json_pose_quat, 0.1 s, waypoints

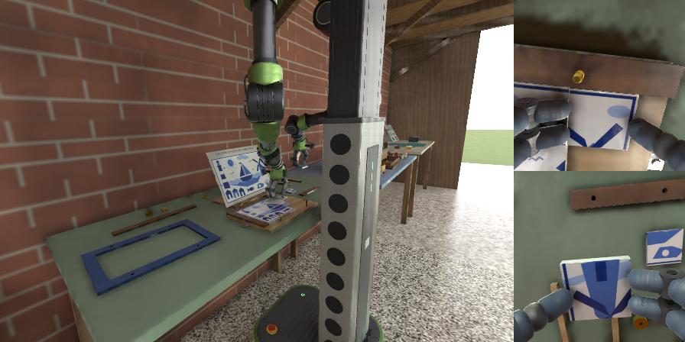R 250 -273 118, -1 0 -100, 0 100 0, 42, tips 0 -29 129, 12 30 131, -12 30 131. L 211 -14 21, 0 0 -100, 2 -100 0, 45, tips 0 31 129, 12 -31 130, -12 -31 130. Base. Camera -388 800 358, 65 -73 -21, -75 -66 -3
{"right": {"position": [0.250, -0.273, 0.118], "rotation": [0.005, 0.000, -1.000, 0.001], "gripper": 0.042, "thumb": [0.000, -0.029, 0.129], "index": [0.012, 0.030, 0.131], "middle": [-0.012, 0.030, 0.131]}, "left": {"position": [0.211, -0.014, 0.021], "rotation": [0.002, -1.000, -0.010, -0.001], "gripper": 0.045, "thumb": [0.000, 0.031, 0.129], "index": [0.012, -0.031, 0.130], "middle": [-0.012, -0.031, 0.130]}, "base": [0.000, 0.000, 0.000]}

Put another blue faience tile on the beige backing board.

{"right": {"position": [0.249, -0.269, 0.117], "rotation": [0.004, -0.005, -1.000, 0.003], "gripper": 0.027, "thumb": [0.000, -0.009, 0.118], "index": [0.012, 0.015, 0.125], "middle": [-0.012, 0.013, 0.124]}, "left": {"position": [0.211, -0.014, 0.028], "rotation": [0.003, -1.000, -0.003, 0.001], "gripper": 0.047, "index": [0.012, -0.034, 0.131], "middle": [-0.012, -0.034, 0.131]}}
